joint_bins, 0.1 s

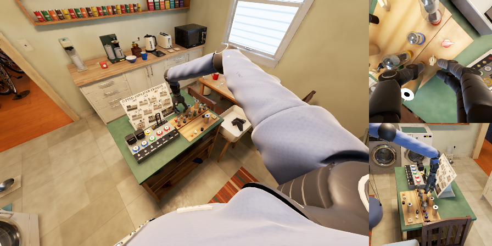R joints 91 17 -126 60 -68 15 73, 938 -226 931, -9 -15 -98, 45 88 -17, 29, tips 0 -27 176, 15 25 178, -15 25 178. Torso joints 900. Base. Head -17 49. Camera 150 -13 1716, 62 -20 -76, -29 -96 1

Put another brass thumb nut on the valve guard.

128 128 128 128 128 128 128 50 128 128 128 128 128 128 128 128 128 128 128 128 128 128 128
